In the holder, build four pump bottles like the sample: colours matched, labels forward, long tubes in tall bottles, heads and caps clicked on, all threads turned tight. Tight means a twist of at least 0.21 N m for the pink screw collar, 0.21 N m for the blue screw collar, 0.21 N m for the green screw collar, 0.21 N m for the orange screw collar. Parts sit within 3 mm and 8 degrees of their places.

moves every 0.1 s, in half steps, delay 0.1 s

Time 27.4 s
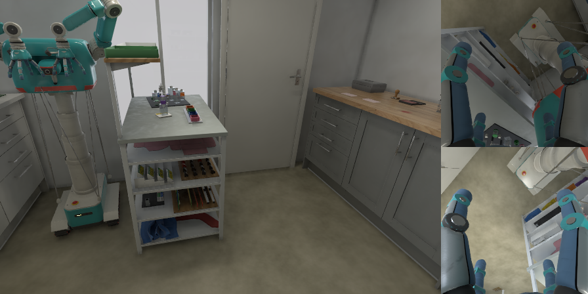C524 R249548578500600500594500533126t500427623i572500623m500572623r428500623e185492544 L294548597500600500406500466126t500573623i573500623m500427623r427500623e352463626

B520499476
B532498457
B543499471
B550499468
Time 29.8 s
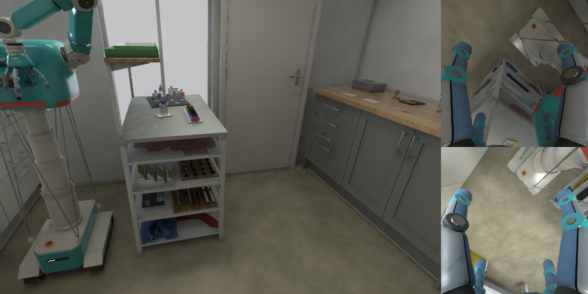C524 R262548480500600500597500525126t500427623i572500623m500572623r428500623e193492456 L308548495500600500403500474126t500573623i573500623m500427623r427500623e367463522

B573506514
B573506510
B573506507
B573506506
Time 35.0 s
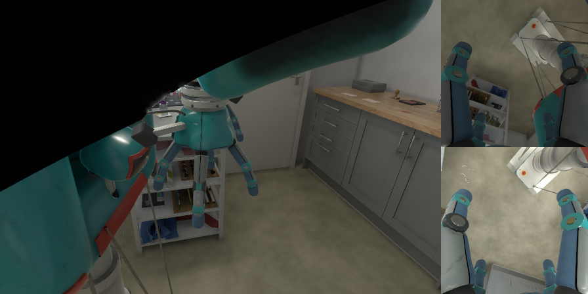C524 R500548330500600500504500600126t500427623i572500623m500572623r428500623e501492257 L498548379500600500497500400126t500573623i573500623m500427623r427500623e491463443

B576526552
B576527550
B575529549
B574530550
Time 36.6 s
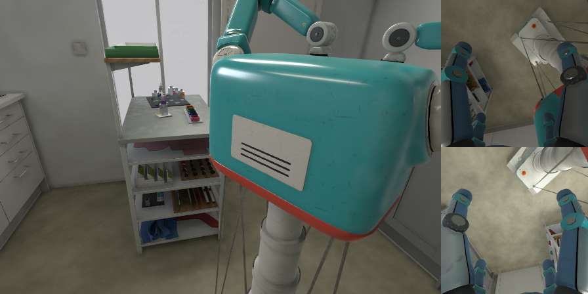C524 R613548420500600500432500573126t500427623i572500623m500572623r428500623e667492370 L577548453500600500569500427126t500573623i573500623m500427623r427500623e527463493

R498498500 B559543527
B555543524
B551544521
B548545518
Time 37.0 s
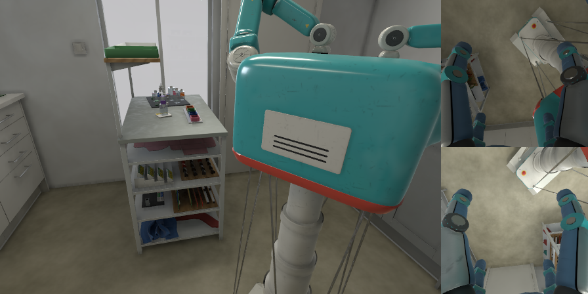C524 R625548445500600500422500563126t500427623i572500623m500572623r428500623e686492404 L585548473500600500579500438126t500573623i573500623m500427623r427500623e530463505

B545545515
B541546512
B537546509
B534547506
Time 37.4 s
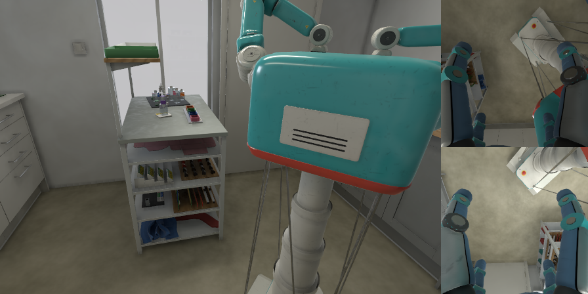C524 R632548465500600500416500554126t500427623i572500623m500572623r428500623e697492432 L590548488500600500585500447126t500573623i573500623m500427623r427500623e531463515

B530548503
B525548500
B521549496
B518549492
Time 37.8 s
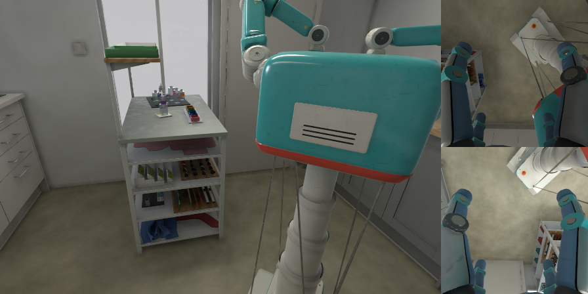C524 R636548479500600500412500548126t500427623i572500623m500572623r428500623e703492452 L591548499500600500588500453126t500573623i573500623m500427623r427500623e531463521

B514550489
B509550486
B505551482
L498496496
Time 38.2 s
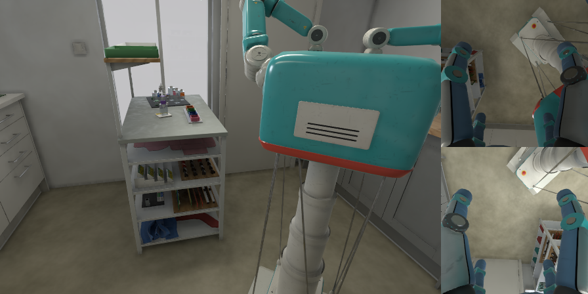C524 R637548485500600500411500545126t500427623i572500623m500572623r428500623e706492461 L592548503500600500589500455126t500573623i573500623m500427623r427500623e531463525

hold
hold
hold
hold
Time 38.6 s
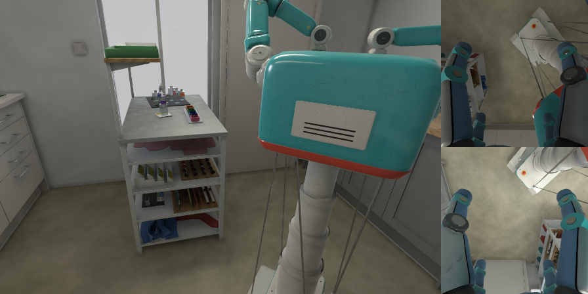C524 R639548482500600500413500550126t500427623i572500623m500572623r428500623e707492455 L595548503500600500587500451126t500573623i573500623m500427623r427500623e535463528

hold
hold
hold
hold
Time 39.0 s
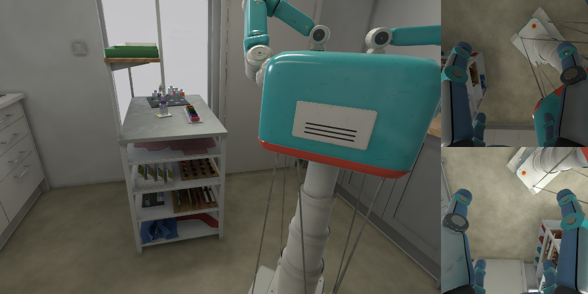C524 R638548483500600500412500548126t500427623i572500623m500572623r428500623e706492458 L594548503500600500588500453126t500573623i573500623m500427623r427500623e534463527

hold
R500502498 L500500498e499510508 B500500500
R498510498e503530506 L500510498e498536522
R496524498e503554510 L498526500e497564534
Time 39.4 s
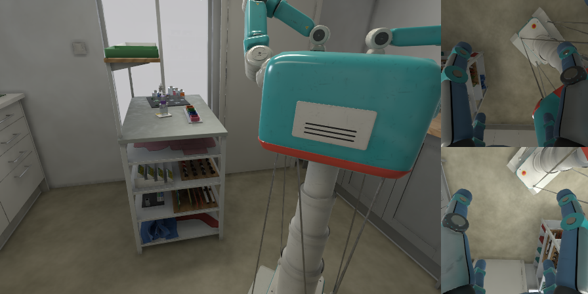C524 R638549483500600500412500548126t500427623i572500623m500572623r428500623e707492458 L594548503500600500588500453126t500573623i573500623m500427623r427500623e534464527

R500538500e505566511 L498538500e501580536
R502548500e505570511 L500548500e503584536
R500550498e503568510 L500550498e505582531
R498544498e501560508 L498544496e504574522
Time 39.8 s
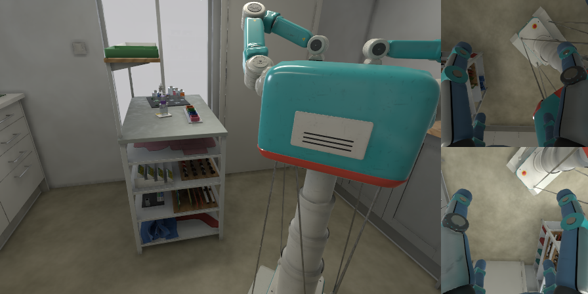C524 R639559483500600500412500548126t500427623i572500623m500572623r428500623e707506460 L594558503500600500588500453126t500573623i573500623m500427623r427500623e534479535

R498540500e501556506 L498540498e502570520
R498538500e501554506 L498538498e502568518
R500540498e501554506 L498540498e502568518
R500538498e501552506 L500540498e502566516
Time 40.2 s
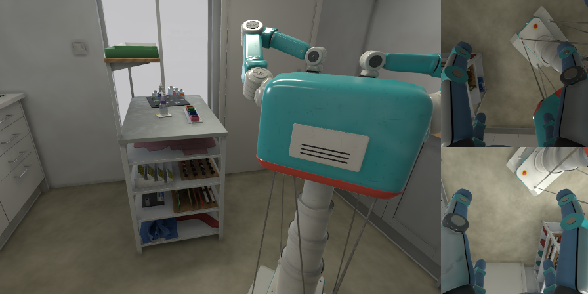C524 R638568483500600500412500548126t500427623i572500623m500572623r428500623e708518462 L594568503500600500588500453126t500573623i573500623m500427623r427500623e535495540

R498540498e501554506 L500540498e504570517
R498544498e501558508 L500542498e506578521
R498540500e501558508 L498540500e506580521
R498528500e499550508 L498530500e504574518
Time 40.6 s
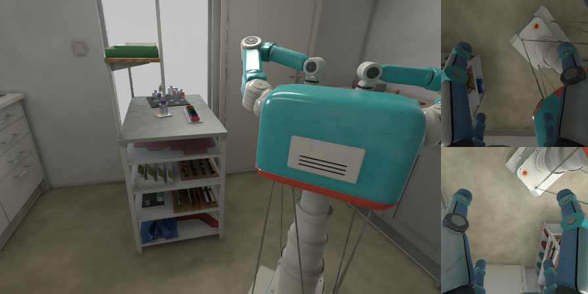C524 R638578483500600500412500548126t500427623i572500623m500572623r428500623e708530463 L594577503500600500588500453126t500573623i573500623m500427623r427500623e536511543

R498514498e499534506 L498514498e507558515
Le505534513
hold
hold
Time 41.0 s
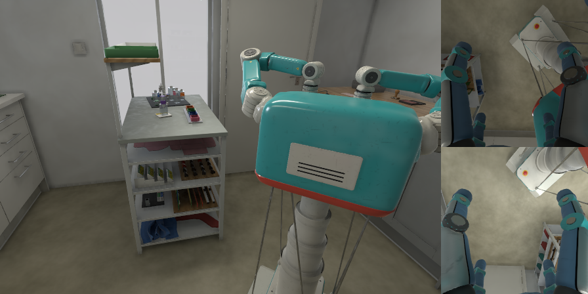C524 R638581483500600500412500548126t500427623i572500623m500572623r428500623e708538464 L594580503500600500588500453126t500573623i573500623m500427623r427500623e537523547

hold
hold
hold
R498500500
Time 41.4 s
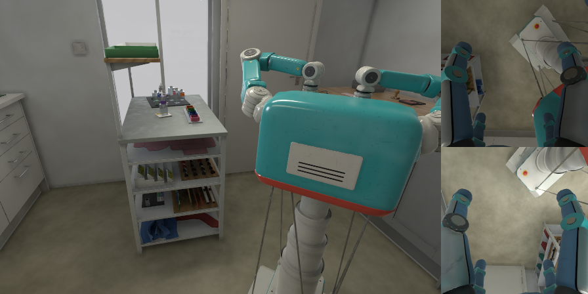C524 R638581483500600500412500548126t500427623i572500623m500572623r428500623e708537464 L594580503500600500588500453126t500573623i573500623m500427623r427500623e537523547

R498504502500502502500 L500498498
R498510504502502504500e504524502
R497514508501502506500e506532503
R495518510501502508500e506538503
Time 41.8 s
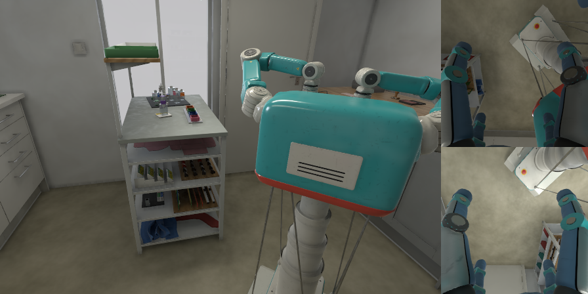C524 R638583484498600500413498549126t500427623i572500623m500572623r428500623e708540465 L594580503500600500588500453126t500573623i573500623m500427623r427500623e537523547

R493524513503504508500e506544503 Le500504502
R493528513503506510500e504554502
R490530515503506512500e508560499
R490536517503508514500e506570497
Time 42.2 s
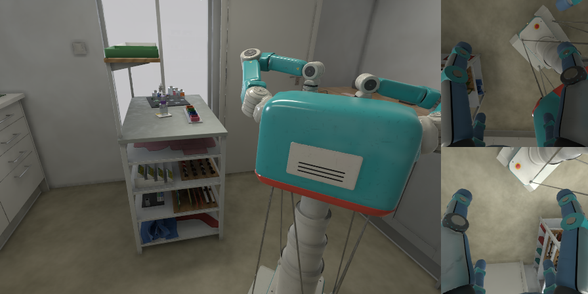C524 R636588487491600502415491552126t500427623i572500623m500572623r428500623e709549465 L594580503500600500588500453126t500573623i573500623m500427623r427500623e537523547

R490540519505510515500e503576494
R490544519504512517500e505580486
R490546517504514518500e500586482
R488548517504516518500e496592478
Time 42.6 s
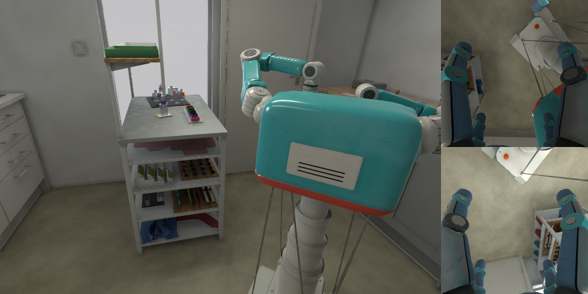C524 R634598492479598506421479558126t500427623i572500623m500572623r428500623e710565464 L594580503500600500588500453126t500573623i573500623m500427623r427500623e537523547

R488552517504520518500e493596471
R490554517504522518500e492598463
R494556516504524518500e484600456
R497558514502528518500e479600448
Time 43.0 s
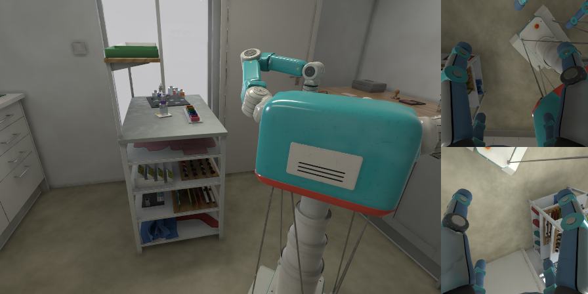C524 R632609496466593513434467568126t500427623i572500623m500572623r428500623e708585458 L594581503500600500588500453126t500573623i573500623m500427623r427500623e537523547

R499562510502530518500e474600439
R501564508500532516500e468596433
R506566505499534514500e463590428
R510568499499538514500e457586422
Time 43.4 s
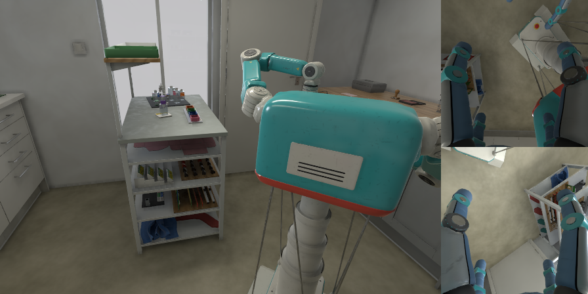C524 R632623499458588522457460580126t500427623i572500623m500572623r428500623e703607445 L594580503500600500588500453126t500573623i573500623m500427623r427500623e537523547

R513572491497540512500e452580413
R517572486495540510500e446570410
R520574478493540505500e443562408
R525578470490540503500e439552406
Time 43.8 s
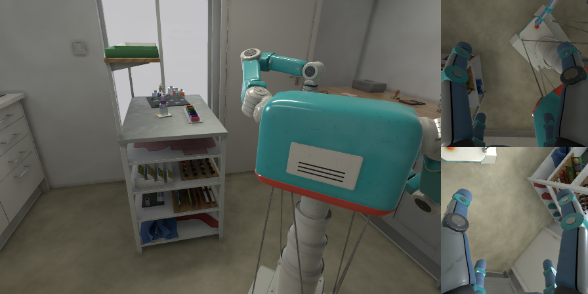C524 R635639498459585532486460590126t500427623i572500623m500572623r428500623e693624427 L594580503500600500588500453126t500573623i573500623m500427623r427500623e537523547

R526578462488542503500e435542405
R527578452486540501500e433534405
R528576442484538496500e430526409
R526572436482538494500e430516411
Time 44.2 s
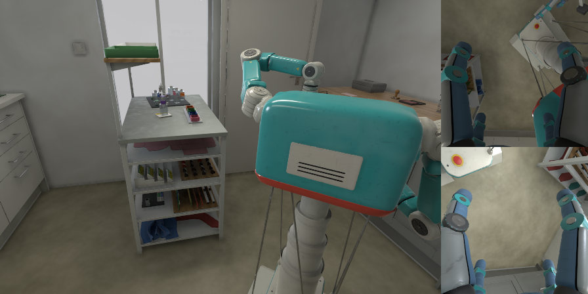C524 R642657489467588534515469594126t500427623i572500623m500572623r428500623e679633407 L594581503500600500588500453126t500573623i573500623m500427623r427500623e537523547

R525570430482536494500e432508415
R523566424481534492500e433500419
R522560418481532492500e435494425
R518554415479528492500e436488432
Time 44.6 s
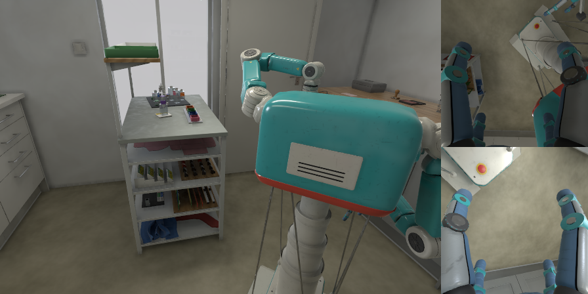C524 R647673474480594529538480590126t500427623i572500623m500572623r428500623e664635389 L594580503500600500588500453126t500573623i573500623m500427623r427500623e537523547

R514548415479526490500e440484440
R512542417481522490500e445482446
R510536421481520490500e450480453
R507530424481518492500e454480459
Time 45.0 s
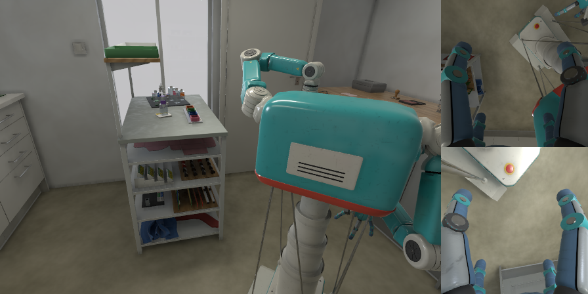C524 R651684455490598517554491584126t500427623i572500623m500572623r428500623e651632375 L594581503500600500588500453126t500573623i573500623m500427623r427500623e537523547

R505524430483516492500e459480466
R504518438485512492500e465482470
R503512448488510495500e472484475
R502510456490508495500e478486482
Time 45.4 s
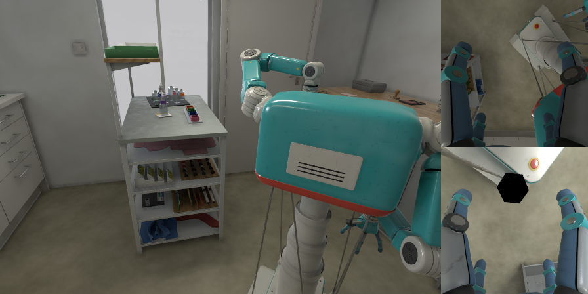C524 R652689441497600506563497578126t500427623i572500623m500572623r428500623e642628367 L594580503500600500588500453126t500573623i573500623m500427623r427500623e537523547

R501506468492506497500e483490486
R500502478494504497500e489494493
R499500490e494496497
hold
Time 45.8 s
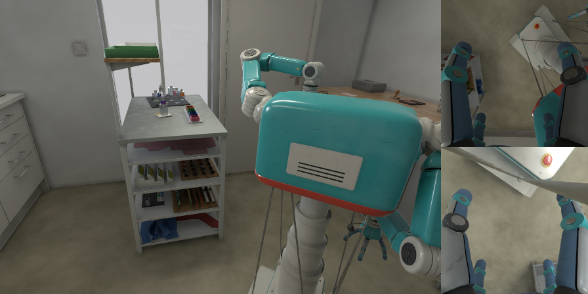C524 R653691434499600501566500575126t500427623i572500623m500572623r428500623e638625364 L594580503500600500588500453126t500573623i573500623m500427623r427500623e537524547

hold
hold
hold
hold
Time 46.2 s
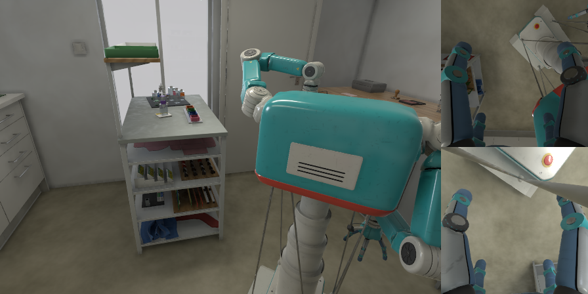C524 R653691435499600501566500575126t500427623i572500623m500572623r428500623e637625364 L594580503500600500588500453126t500573623i573500623m500427623r427500623e537523547

hold
R500496500
hold
hold
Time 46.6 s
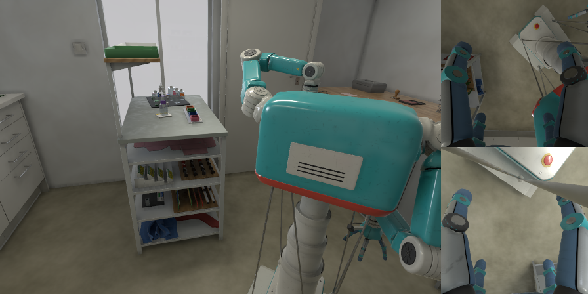C524 R653690435499600501566500575126t500427623i572500623m500572623r428500623e637625364 L594580503500600500588500453126t500573623i573500623m500427623r427500623e537523547

hold
hold
L500496498
L500494496498500498500
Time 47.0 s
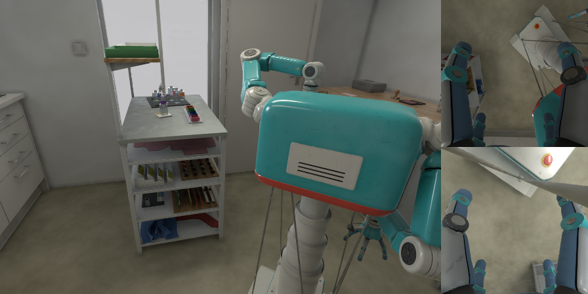C524 R653690435499600501566500575126t500427623i572500623m500572623r428500623e637625364 L594580503500600500588500453126t500573623i573500623m500427623r427500623e537523547

L501490494496500498500
L501486492494498497500e498512504
L503480488492498495500e499518506
L503476486490498495500e497518508
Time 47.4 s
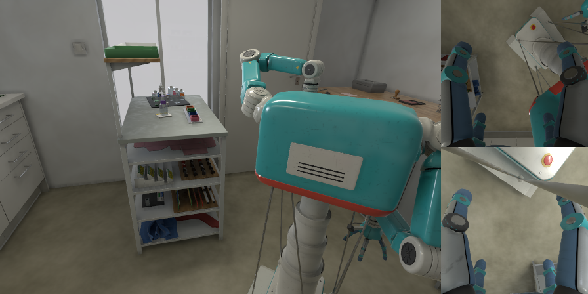C524 R653691435499600501566500575126t500427623i572500623m500572623r428500623e637625364 L594578502502600497589497454126t500573623i573500623m500427623r427500623e537524547

L501472486488498495500e495518508
L499470486486498495500e493522507
L500466484484498494500e493522507
L498460484483498492500e493526507
